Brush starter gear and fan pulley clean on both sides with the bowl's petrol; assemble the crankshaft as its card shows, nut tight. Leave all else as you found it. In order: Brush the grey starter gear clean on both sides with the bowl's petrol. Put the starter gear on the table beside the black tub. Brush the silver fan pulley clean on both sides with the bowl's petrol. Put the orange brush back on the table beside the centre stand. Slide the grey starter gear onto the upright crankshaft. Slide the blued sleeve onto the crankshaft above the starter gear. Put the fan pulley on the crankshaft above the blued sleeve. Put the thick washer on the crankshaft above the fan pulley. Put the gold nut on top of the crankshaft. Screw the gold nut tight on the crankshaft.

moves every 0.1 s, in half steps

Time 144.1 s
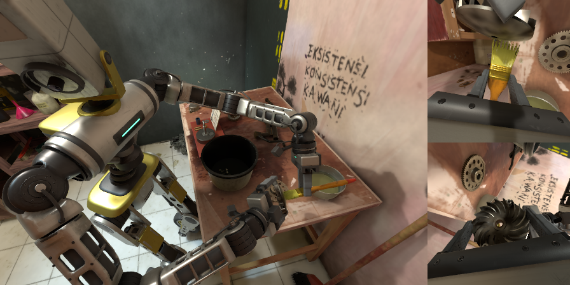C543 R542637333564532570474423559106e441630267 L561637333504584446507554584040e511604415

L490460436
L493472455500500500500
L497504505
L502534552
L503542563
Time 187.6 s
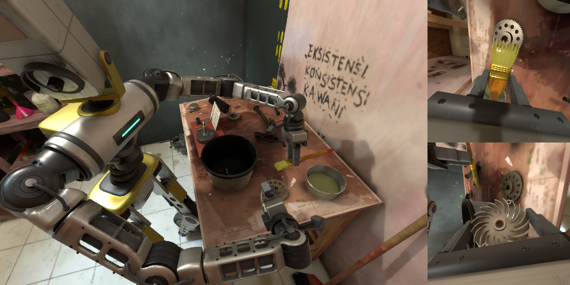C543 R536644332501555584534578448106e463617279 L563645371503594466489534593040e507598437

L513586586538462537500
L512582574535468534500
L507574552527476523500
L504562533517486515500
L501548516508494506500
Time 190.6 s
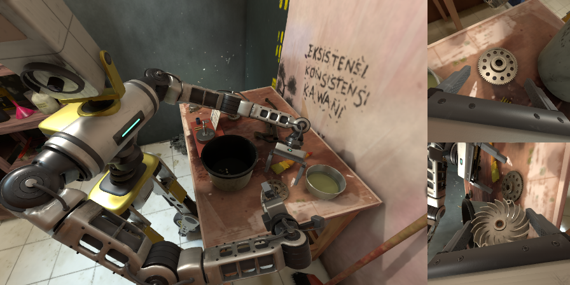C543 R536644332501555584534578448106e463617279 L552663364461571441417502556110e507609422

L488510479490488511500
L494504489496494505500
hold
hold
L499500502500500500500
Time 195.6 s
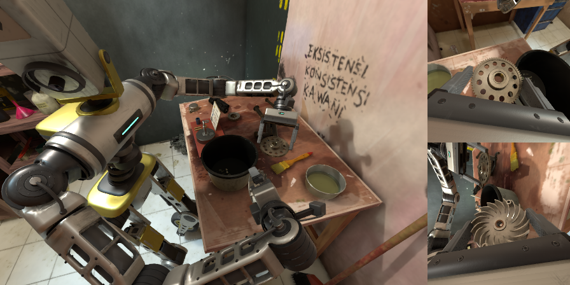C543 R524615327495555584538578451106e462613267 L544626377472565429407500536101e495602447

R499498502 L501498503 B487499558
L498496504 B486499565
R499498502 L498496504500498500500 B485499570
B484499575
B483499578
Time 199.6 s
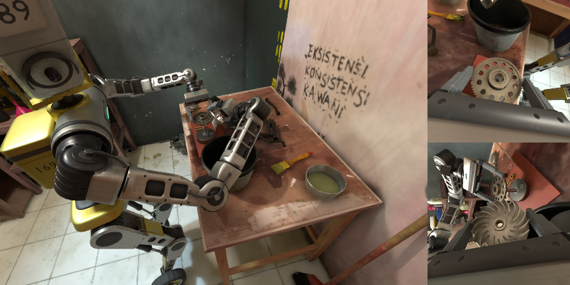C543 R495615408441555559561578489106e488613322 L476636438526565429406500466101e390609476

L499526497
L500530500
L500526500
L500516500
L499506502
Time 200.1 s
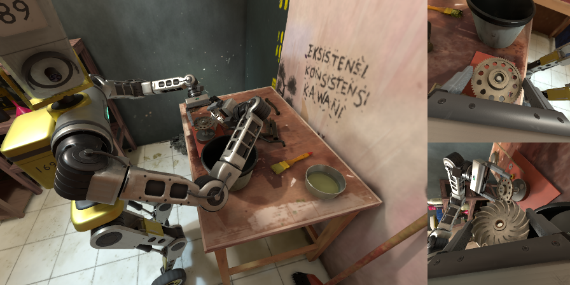C543 R495615408441555559561578489106e488613322 L476643437526565429406500466101e390612475

hold
hold
hold
L500502500
L500508500
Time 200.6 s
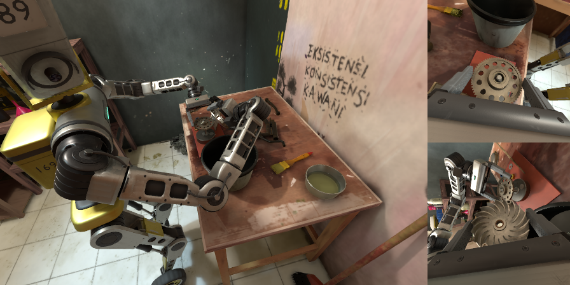C543 R495615408441555559561578489106e488613322 L476643438526565429406500466101e390612475

L498512499
L497510501
L499508502
L500508500
L500510500
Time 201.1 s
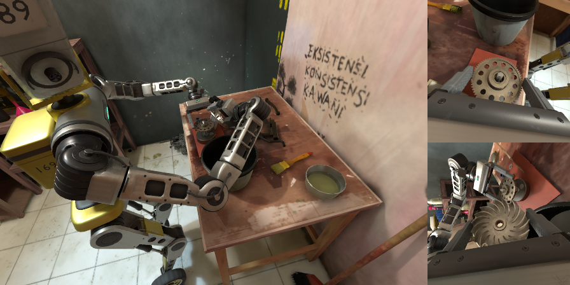C543 R495615408441555559561578489106e488613322 L476647438526565429406500466101e390613474

L500510500
L500510500
L500510500
L500510500
L500510500
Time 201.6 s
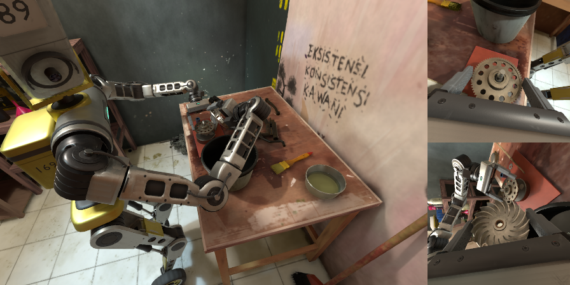C543 R495615408441555559561578489106e488613322 L476650438526565429406500466101e390614474

L498510499
L498510499
L500510500
L500510500
L500510500
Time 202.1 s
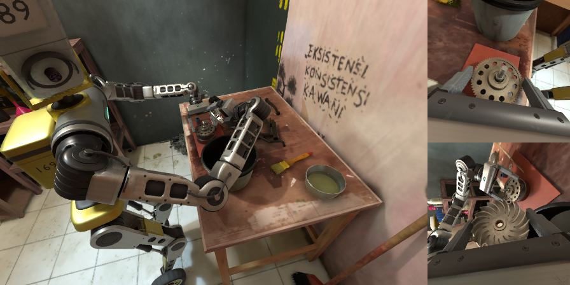C543 R495615408441555559561578489106e488613322 L476653437526565428406500466101e390615473

L500510500
L499508502
L499508502
L498510499
L498512499
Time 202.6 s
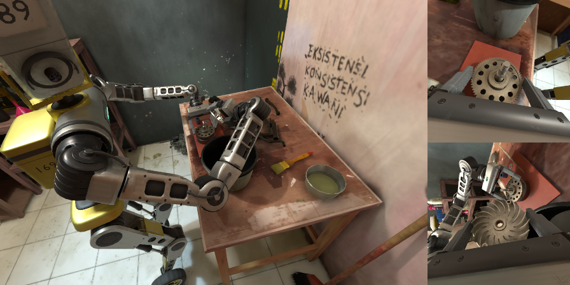C543 R495615408441555559561578489106e488613322 L476656438526565429406500466101e390616472

L500510500
L500510500
L500508500
hold
hold
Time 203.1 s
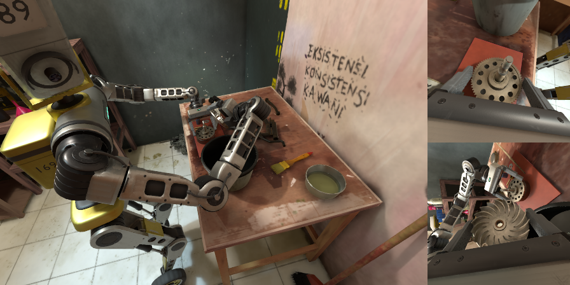C543 R495615408441555559561578489106e488613322 L476659437526565429406500466101e390617471

L500500500502500501510
hold
hold
hold
hold
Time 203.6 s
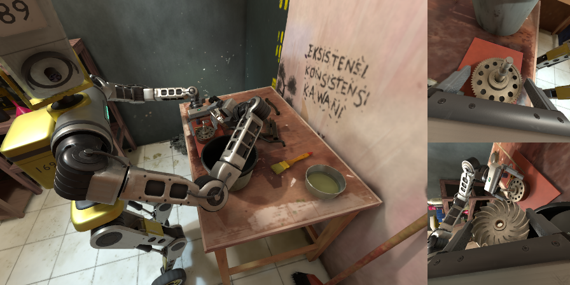C543 R495615408441555559561578489106e488613322 L476659437525566429406500466110e390617472

hold
L499496502
L497490505
L497478512
L494468517
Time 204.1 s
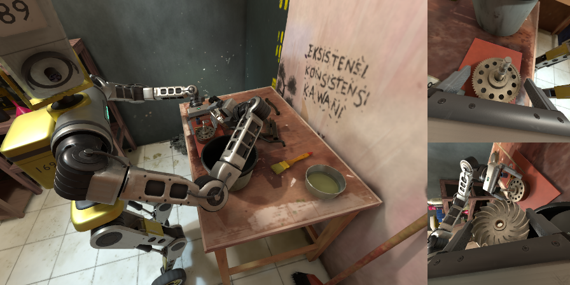C543 R495615408441555559561578489106e488613322 L475656439525566429406500466110e390616472

L490464526498498499500
L485466537498494499500
L476478555498484499500
L468496573496476498496
L462516590495470496500
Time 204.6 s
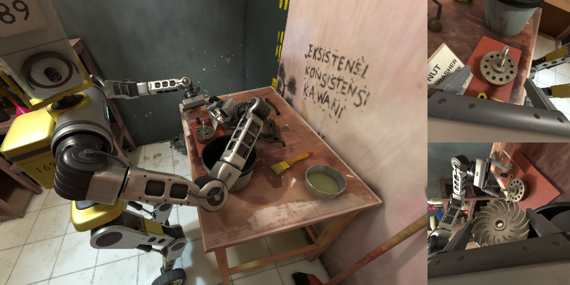C543 R495615408441555559561578489106e488613322 L470650451534564431410500456106e381611477

L461530599495466496476
L462536590495468497500
L469536576496472498460
L478528552498480499460
L486518531498490499488
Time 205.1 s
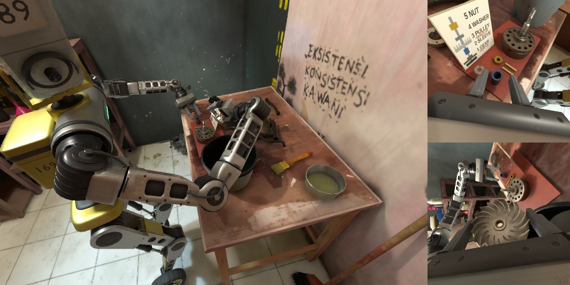C543 R495615408441555559561578489106e488613322 L461658473553561440425500434042e368610477

L493510514498496499500
L498504504500498500500
hold
hold
L503504495
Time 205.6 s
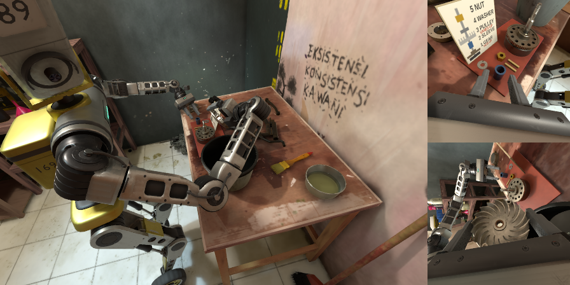C543 R495615408441555559561578489106e488613322 L460659475554560441427500432040e367610477

L506508492
L509512485
L513516482
L516518481
L514518484
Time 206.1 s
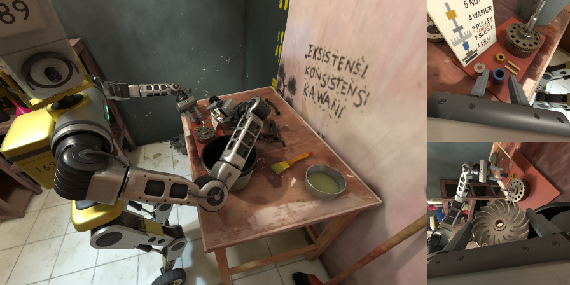C543 R495615408441555559561578489106e488613322 L463663471554560441426500432040e369613476

L510514487
L508508493
hold
hold
L500500500502500501460
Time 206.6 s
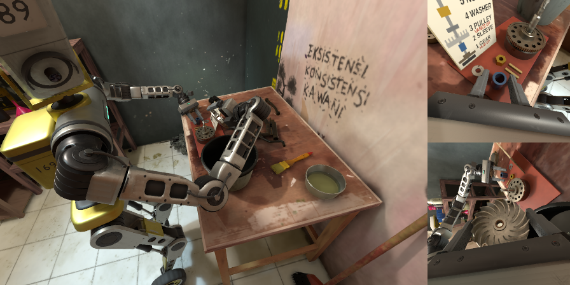C543 R495615408441555559561578489106e488613322 L465665469554560441426500432040e371614475

hold
hold
hold
hold
hold
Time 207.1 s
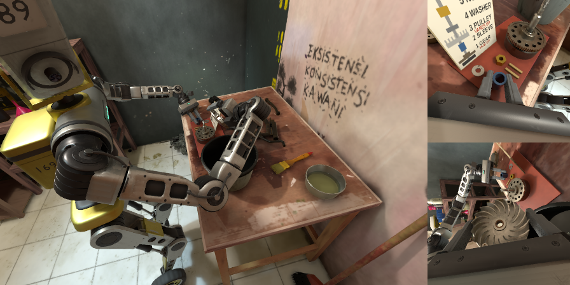C543 R495615408441555559561578489106e488613322 L465665469554561442426500432024e371614475

L500492500
L500484500
L500468496498502499500
L501454489
L507438477500506500500
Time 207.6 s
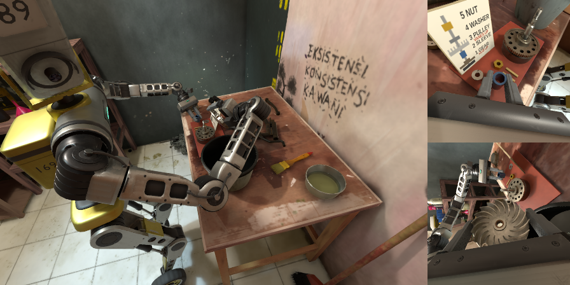C543 R495615408441555559561578489106e488613322 L465659468553560441426500433024e369611476

L510426460500510500500
L514420442500514500500
L515420430500516500500
L516430432500516500500
L513442440500514500500
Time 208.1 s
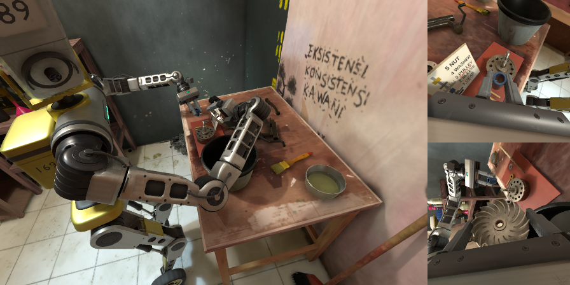C543 R495615408441555559561578489106e488613322 L469639453546561435418500442024e372607479

L510460456498510499500
L506476474498506499500
L503490488
hold
L500500500
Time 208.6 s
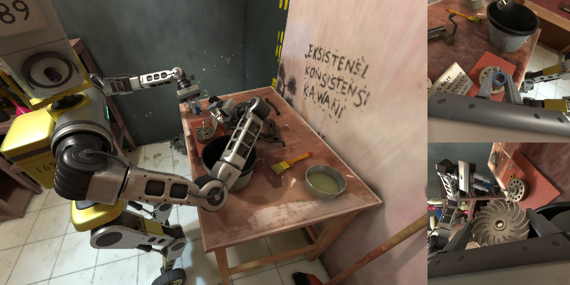C543 R495615408441555559561578489106e488613322 L470633446542561433415500447024e375606479

hold
L500500500
L506500492
L513500482
L522502468
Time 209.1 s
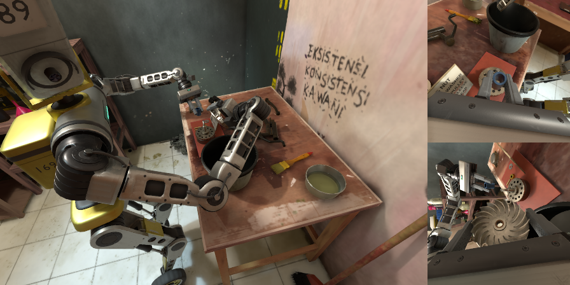C543 R495615408441555559561578489106e488613322 L472633445542560433415500447024e377607479

L526502459503500499500
L524502463
L518504475
L509512486
L503520495
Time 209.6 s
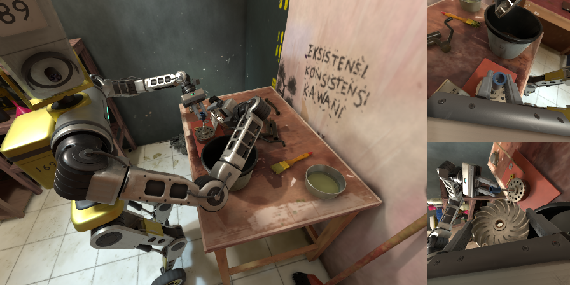C543 R495615408441555559561578489106e488613322 L477634437543561433415501447024e382610477

L500528500
L500530500
L500524500
L500516500
hold
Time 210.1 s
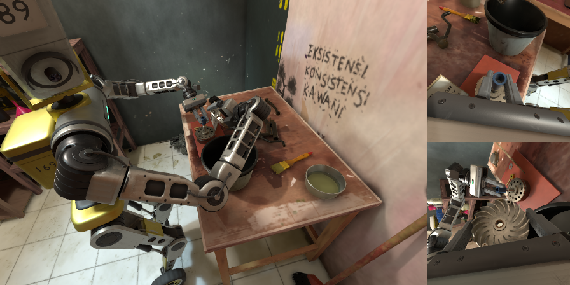C543 R495615408441555559561578489106e488613322 L477641436543561433415501447024e382612476

hold
hold
L499502502
L499506502499502502500
L500510500
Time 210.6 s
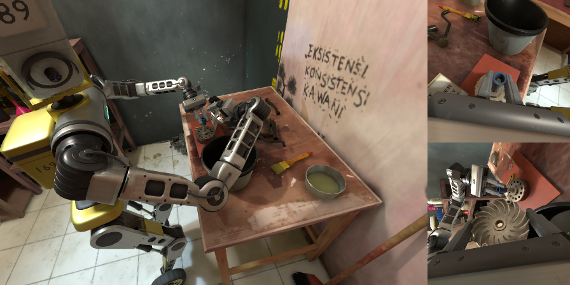C543 R495615408441555559561578489106e488613322 L477642437542561433415500447024e382612476

L501512498
L498512499
L500510500
L500510500
L500512500
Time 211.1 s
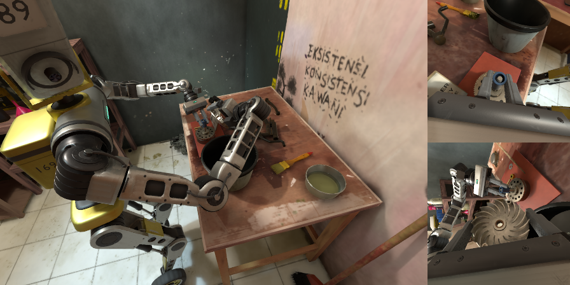C543 R495615408441555559561578489106e488613322 L477645437541561433415500447024e382613475

L500512500
L500510500
L500510500
L500510500
L500512500
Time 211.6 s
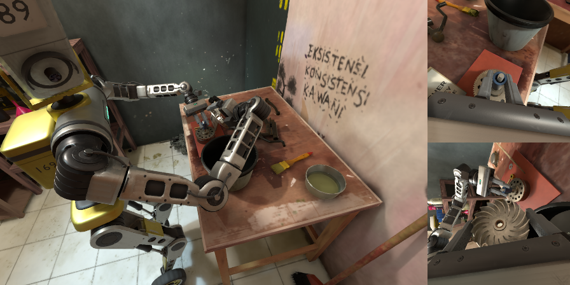C543 R495615408441555559561578489106e488613322 L477648437541561433415500447024e382614475

L500512500
L500512500
L500510500
L500510500
L498510499
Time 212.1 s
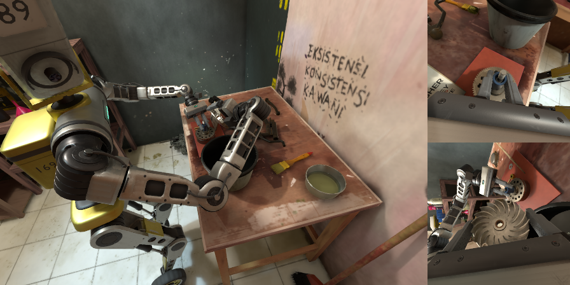C543 R495615408441555559561578489106e488613322 L477651437541561433415500447024e382616474

L498508499
hold
hold
L500502500500500500516
hold
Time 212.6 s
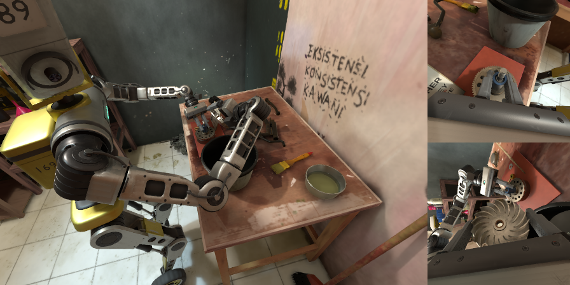C543 R495615408441555559561578489106e488613322 L477652437542561433415500447033e382616474

L500500500
hold
hold
hold
R499502502504496495500 L499496502
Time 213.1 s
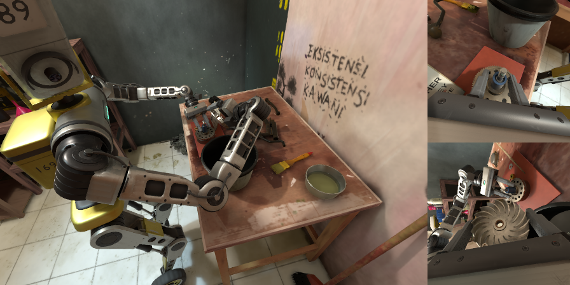C543 R495615408441555559561578489106e488613322 L477652437542561433415500447040e382616474

R498506508509492491500 L497490505
R496514514517486483500 L496480509
R495520520524478476500 L491470514
R494528526532470469500 L489460519
R493532530537466464500 L485452522
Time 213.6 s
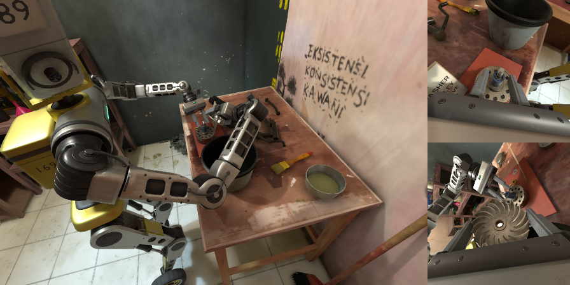C543 R494620412441555559574565514106e487614325 L475646440542561433415500447040e380613476

R491536529538466461500 L482444525
R491536529539464459500 L480438528
R491536529539464459500 L473434534
R494536528540464461500 L471432539
R494534522534468465500 L469442538
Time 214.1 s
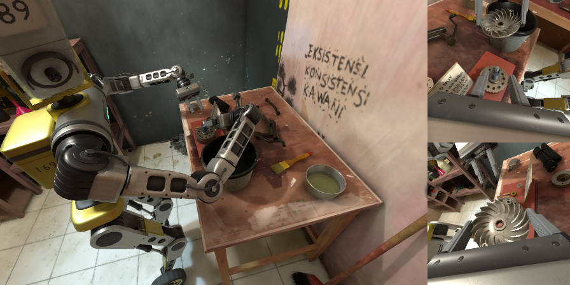C543 R492630420441555559579523557106e484617330 L469629448542561433415500447040e374605480

R496528518529474472500 L473454534
R497518512520482481500 L480468524
R499510506512490488500 L488482516
R501504503 L495492506
L498498504
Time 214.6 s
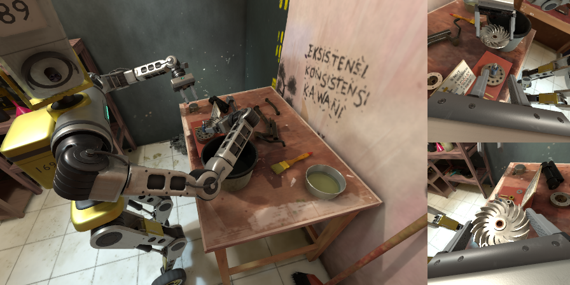C543 R491635423441555560571500570106e483618332 L464621454542561433415500447040e371600482

hold
hold
R492498507
R483498517
R472500527
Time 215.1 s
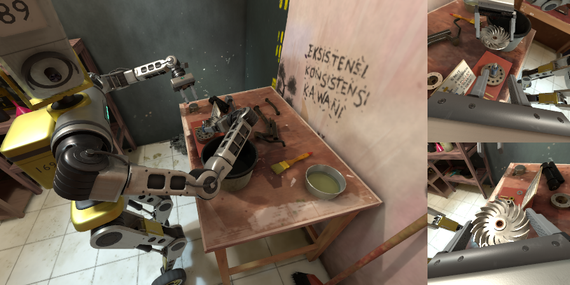C543 R490634425442555560571500570106e483618333 L464621454542561433415500447040e371600482

R463500536
R458500542e481508531
R456500543500498500500
R456500541
R459498540
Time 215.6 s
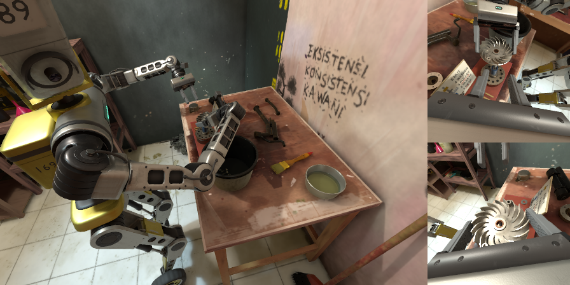C543 R479635436441555559571500571106e479619340 L464622454542561433415500447040e371600482

R468500531
R478502523
R489506510
R496512503
R500518500
